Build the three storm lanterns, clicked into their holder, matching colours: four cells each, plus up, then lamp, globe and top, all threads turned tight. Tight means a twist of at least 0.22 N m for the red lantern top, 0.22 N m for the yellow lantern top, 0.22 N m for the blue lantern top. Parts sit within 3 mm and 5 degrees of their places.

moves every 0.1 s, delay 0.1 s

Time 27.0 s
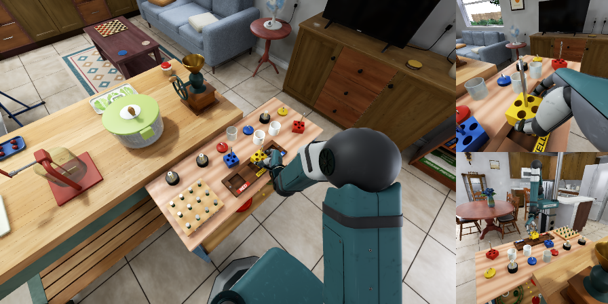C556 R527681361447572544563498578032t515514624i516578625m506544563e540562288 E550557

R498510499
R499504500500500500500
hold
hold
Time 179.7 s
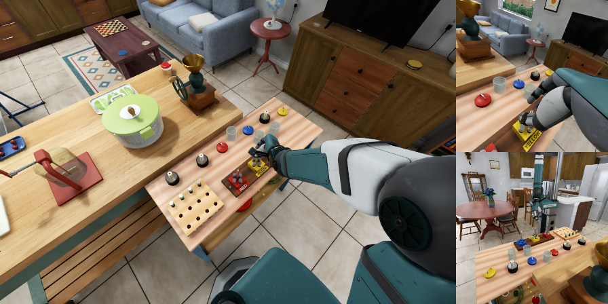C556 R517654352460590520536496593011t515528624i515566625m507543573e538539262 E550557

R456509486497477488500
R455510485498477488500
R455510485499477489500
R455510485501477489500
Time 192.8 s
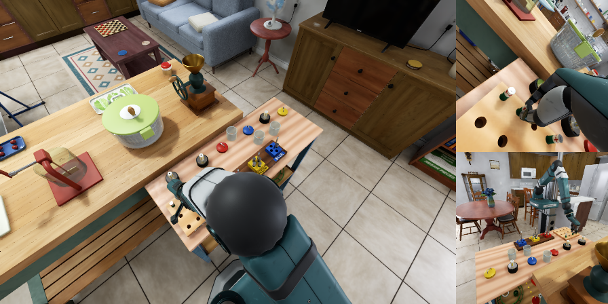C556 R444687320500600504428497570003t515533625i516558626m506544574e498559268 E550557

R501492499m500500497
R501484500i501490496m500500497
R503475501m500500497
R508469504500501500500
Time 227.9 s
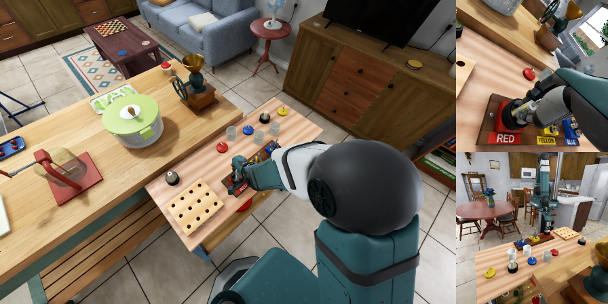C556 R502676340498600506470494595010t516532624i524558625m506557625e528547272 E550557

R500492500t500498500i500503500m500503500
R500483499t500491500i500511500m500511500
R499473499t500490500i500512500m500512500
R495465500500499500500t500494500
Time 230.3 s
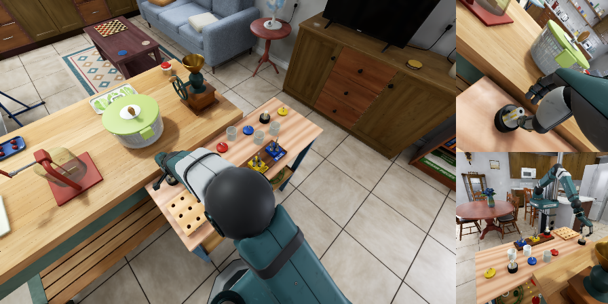C556 R430677343497600503434496575035t515522624i524572625m506571625e497566273 E550557

R501510500
R501515500
R500518500
R500516500
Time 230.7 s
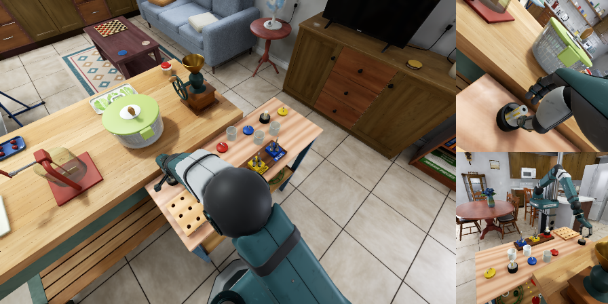C556 R430681343497600503434496575035t515522624i524572625m506571625e496568275 E550557

R500512500
R500506500
R500502500
hold
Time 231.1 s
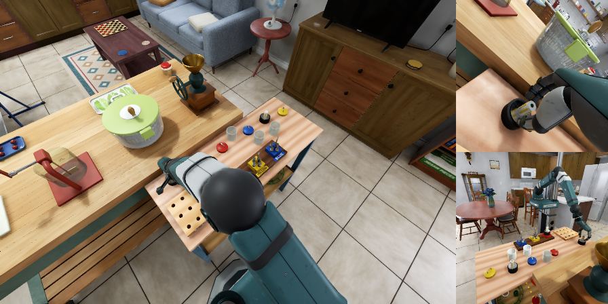C556 R430686343497600503434496575035t515522624i524572625m506571625e495572276 E550557

hold
Rt500506500i499495500m500495500
hold
Rt500505500i500495500m500495500
Rt500504500i500495500m500495500
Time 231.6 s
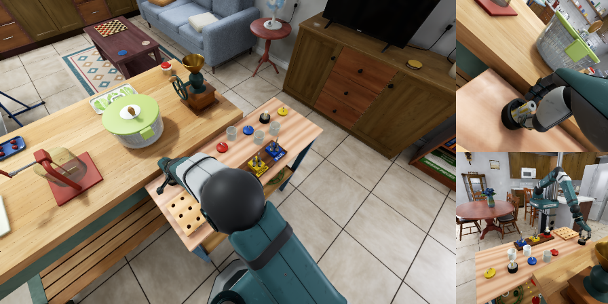C556 R430686343497600503434496575027t515526624i524568625m506567625e494572276 E550557

Rt500504500i500495500m500495500
Rt500504500i500495500m500495500
Rt500504500i500495500m500495500
Rt500504500i500495500m500495500
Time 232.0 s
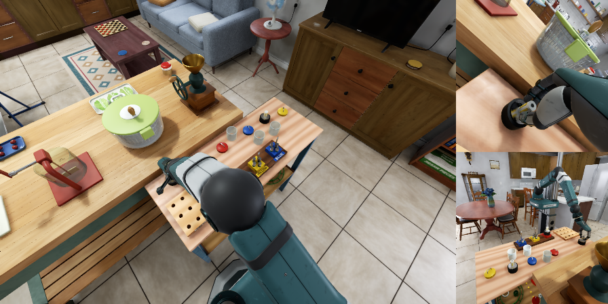C556 R430686343497600503434496575016t515531624i524562625m506562625e494572276 E550557

Rt500504500i500495500m500495500
Rt500502499i500499499m500499499
Rt501507498i499497499m500497498
Rt501512496i499495498m500496497
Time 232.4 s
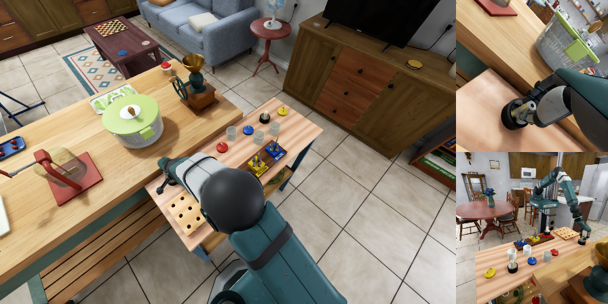C556 R430686343497600503434496575011t515532625i524559626m506558626e494572276 E550557

R500499500t501513496i499494498m500494497
R501492500t501513496i499493497
R503484500i498493498
R515476502500502500500
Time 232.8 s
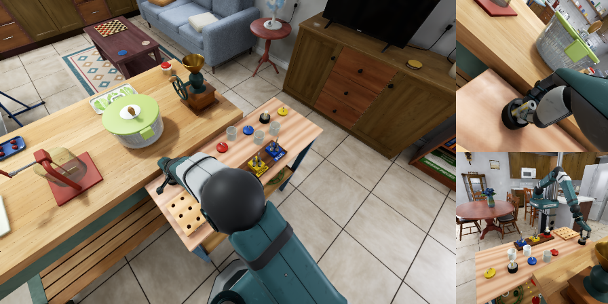C556 R430685343497600503434496575009t516534624i524558625m507557625e495571276 E550557

R528471504500505500500
R542471507500507500500
R552473509500508500500
R556473510500509500500
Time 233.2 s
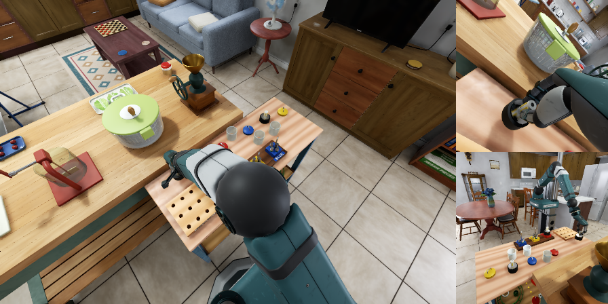C556 R442674345497600504439495579009t516534624i524558626m507557625e503561273 E550557

R558473510500510500500
R559474510499510499500
R559474511499510499500
R559474511500511499500
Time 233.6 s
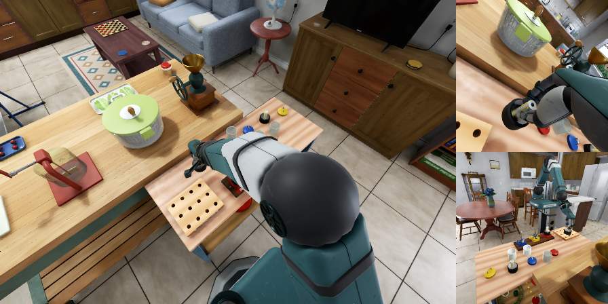C556 R466662349497600504451495587009t516534624i524558626m507557625e516549269 E550557

R559474511500511500500
R559474511500511499500
R560474511500511499500
R559474511500512500500
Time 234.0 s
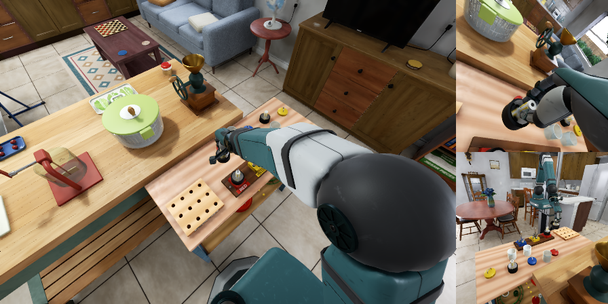C556 R490651354498600504466495594009t516534624i524558626m507557625e528541264 E550557

R559475511500512500500
R554480510500510499500
R546488508500509499500
R534504506499507499500
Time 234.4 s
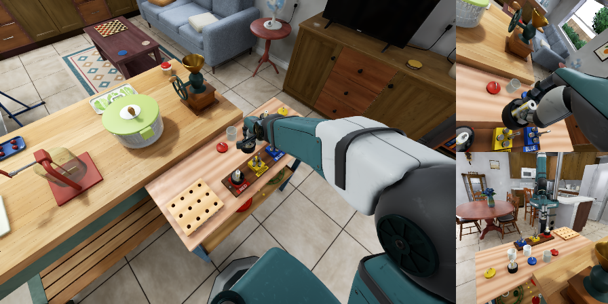C556 R514641358499600505482495598009t516534624i524558626m507557625e537537258 E550557

R523519504500504499500
R512531503
R505535501500501500500
R502529500
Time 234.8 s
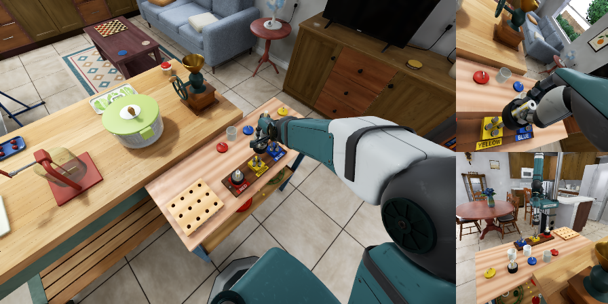C556 R524647360500600504489496599009t516534624i524558626m507557625e539539263 E550557

R501521500
R501510500
hold
R500500499
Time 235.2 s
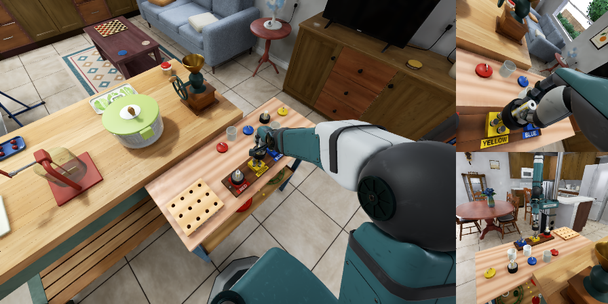C556 R525657360499600504489496599009t516534624i524558626m507557625e539543268 E550557

hold
R500500500
R500502500501500500500
R500504499502500500500t500512496m499495498
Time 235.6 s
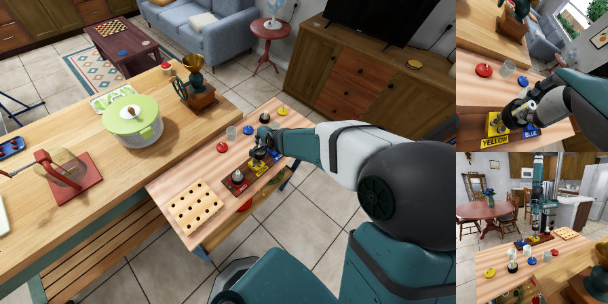C556 R525657360499600505489495599009t516534624i524558626m507557625e539543268 E550557

R499504499
R499503500
R500504500
R501506500
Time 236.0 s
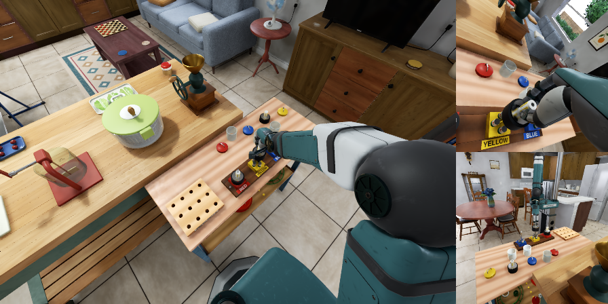C556 R524659360499600506489494599009t515534624i524558626m506558625e538544269 E550557

hold
R500501500
hold
hold
R500505500
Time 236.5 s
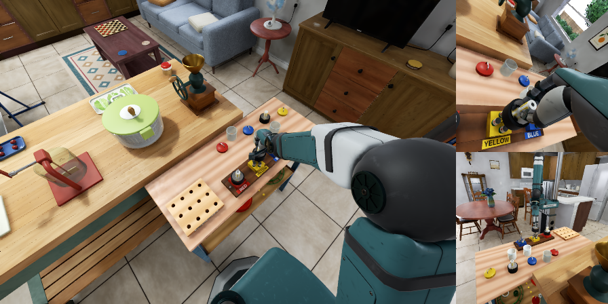C556 R524661360499600506489494599009t515534624i524558626m506558625e538544270 E550557

R500511499
R500518500
R500522500
R500524500
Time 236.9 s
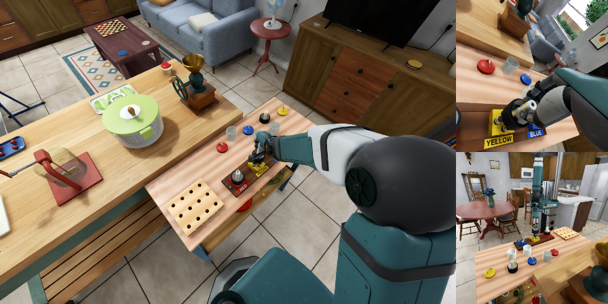C556 R524665360499600506489494599009t515534624i524558626m506558625e538546273 E550557

R500523500t499511496i499493497
R500517499
R500511499t500508498i499495498m500496499
Rt501503500i500499500m500499500
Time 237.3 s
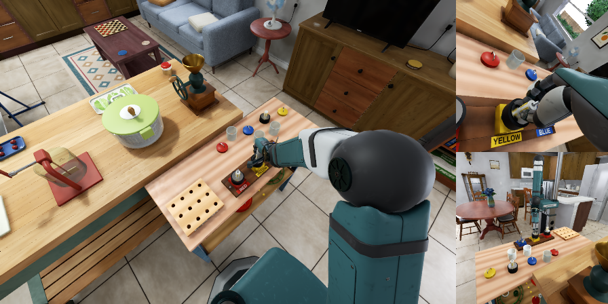C556 R524675360499600506489494599009t514534624i524558625m506558625e537551279 E550557

R500502500t501499500i500502501m500501500
Rt501497500i500504501m500503500
R500499500t500500499i499500500m500500499
R500493500t500499500i499501500m500502500
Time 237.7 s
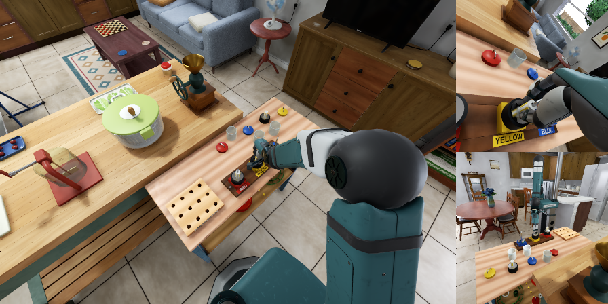C556 R524676360499600506489494599014t515532624i524561626m506560625e537552280 E550557

R500486500t500492500i500509499m500509500
R500477499t500478500i500521499m500522500
R501471500t500474500i500527499m500527500
R501468504t500481500i500519500
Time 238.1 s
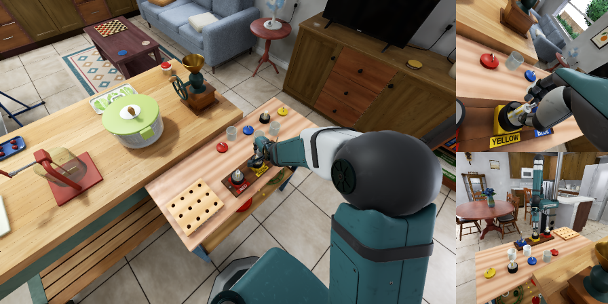C556 R524670360499600506489494599032t515523624i524570625m506570625e538549276 E550557

R501471509
R503482517499501500500
R505496525
R506512535499502500500
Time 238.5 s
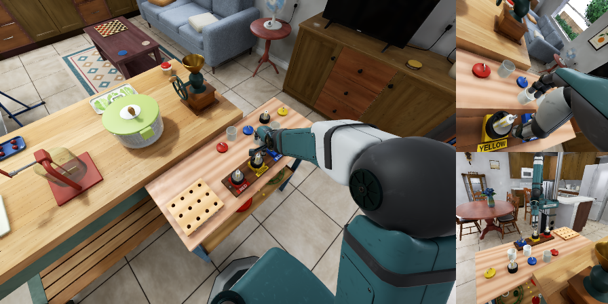C556 R525659364499600506490494599069t515505624i524589625m506589625e539545272 E550557

R507522543499502500500
R508527547499502500500
R509528548499502500500
R508527545499502500500
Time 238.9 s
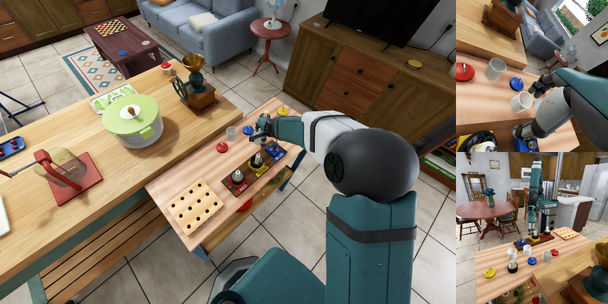C556 R528667381500600503492497600070t515504624i524589625m506589625e539557284 E550557

R507525538
R505520526
R503513514501501500500
R502506505
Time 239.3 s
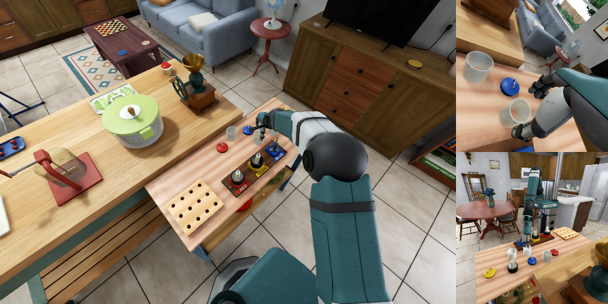C556 R530677397500600501494499600070t515504624i524589625m506589625e540574296 E550557

R501502501
hold
hold
R501505500
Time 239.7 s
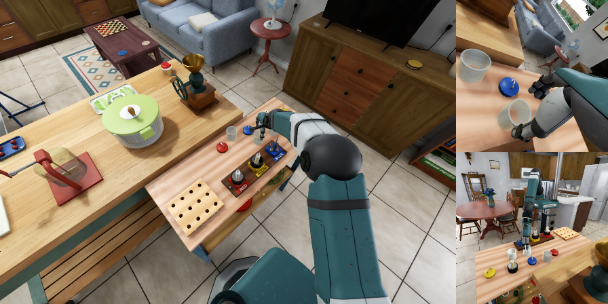C556 R531679399500600502495498600070t515504624i524589625m506589625e540576297 E550557

R501511500
R500517500
R500519500
R500517500
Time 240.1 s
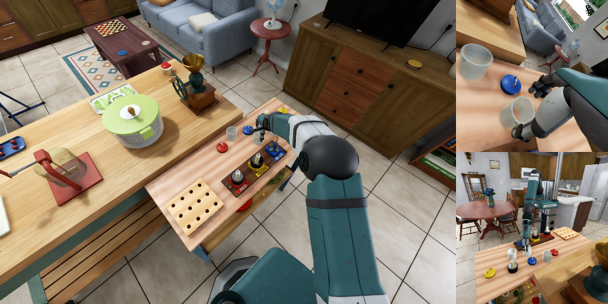C556 R531683399500600502495498600070t515504624i524589625m506589625e540579298 E550557

R500512500
R500507499
hold
hold
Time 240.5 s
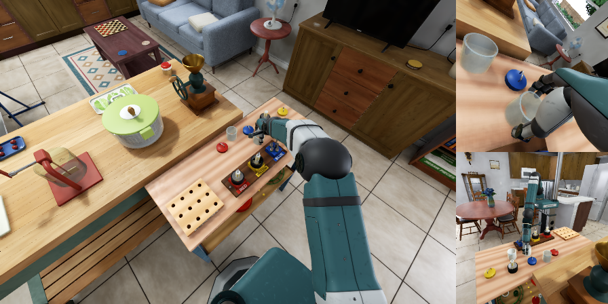C556 R531689399500600502495498600070t515504624i524589625m506589625e540583300 E550557

hold
Rt500506500i500495500m500495500
hold
Rt500506500i500495500m501495500
Rt500505500i500495500m501495500
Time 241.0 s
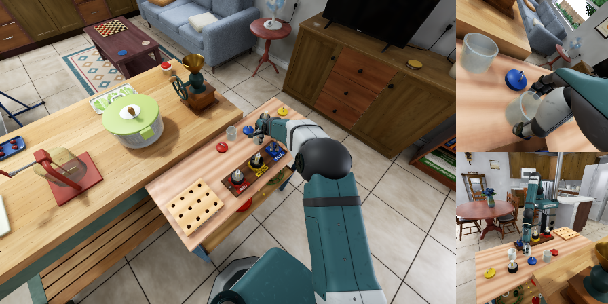C556 R531689399500600502495498600061t515509624i524585625m506585625e540583300 E550557

Rt500505500i500495500m500495500
Rt500504500i500495500m500495500
Rt500504500i500495500m500495500
Rt500499500i501500500m500498500
Rt500504500i500499500
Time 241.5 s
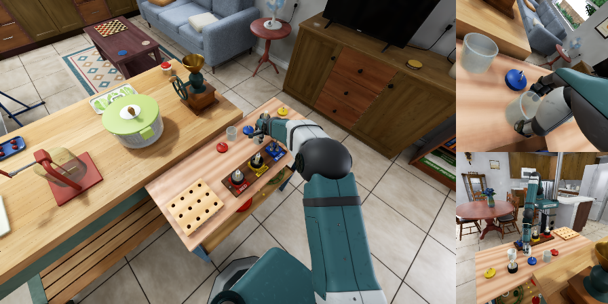C556 R531689399500600502495498600051t515513624i524578626m507579625e540583300 E550557

Rt500509499i500497499m500498499
Rt500512499i499495499m500496499
hold
R500496500t501511499i499494500m500494499
R500489500
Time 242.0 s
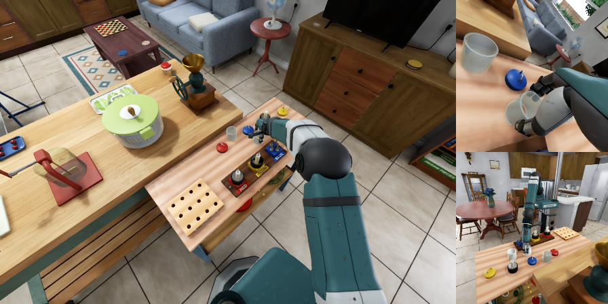C556 R531689399500600502495498600049t515515624i524578625m507579625e540582300 E550557

R499479495
R498468485500499500500
R496460475
R494458466499499500500
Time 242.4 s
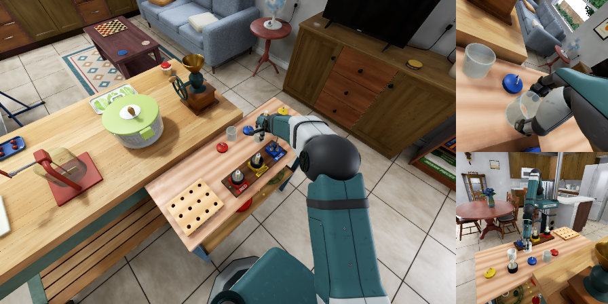C556 R530680396500600502494498600049t515515624i524578626m507579625e540575296 E550557

R493458461499498500500
R493458458
R493459458499498500500
R493460460499498500500
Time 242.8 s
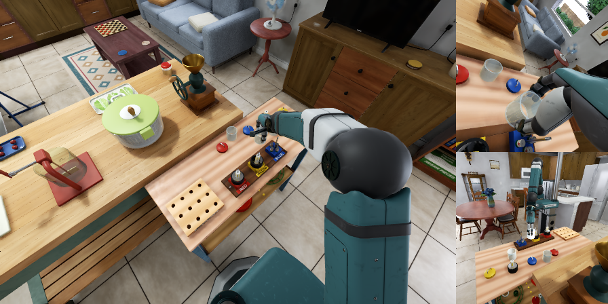C556 R528662380500600503492497600049t515514624i524578626m507578625e539555282 E550557

R494467464499498500500
R495478470
R496493478499499500500
R496510485
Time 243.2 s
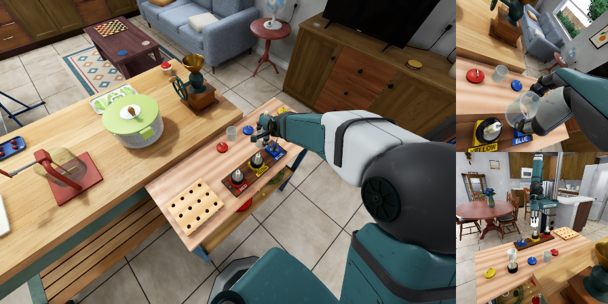C556 R526648365500600503490497599049t515514624i524578626m507578625e539541267 E550557

R497522492
R499528497
R500530499
R500530500
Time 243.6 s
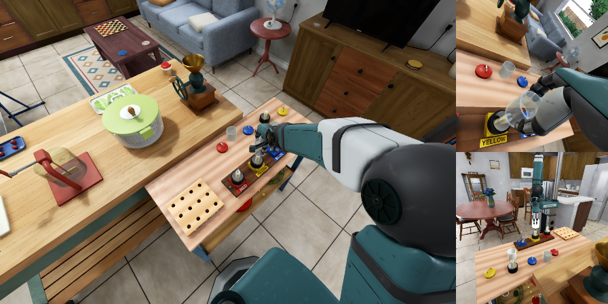C556 R525656360500600502489498599049t515514624i524578626m507578625e539543268 E550557

R500526500
R500521500
R500513500
R500505499
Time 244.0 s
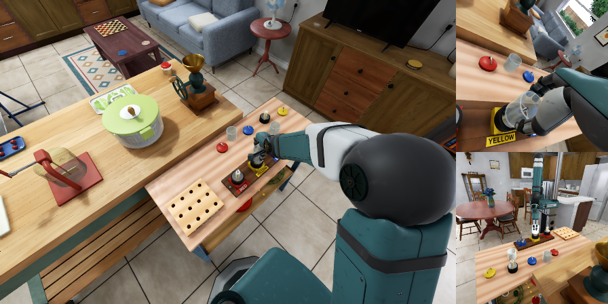C556 R525667360500600502489498599049t515514624i524578626m507578625e538548275 E550557

hold
hold
hold
R500502500
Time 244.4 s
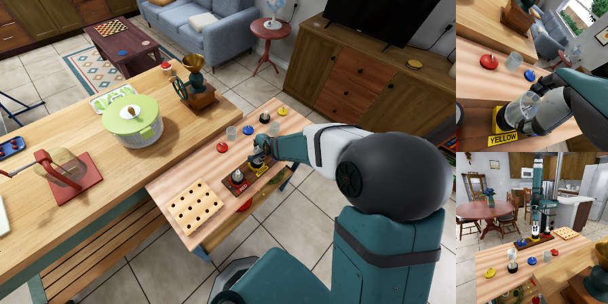C556 R524669360500600502489498599049t515514624i524578626m507578625e538548275 E550557

R500504500
R500504500
R500504500
R500504500
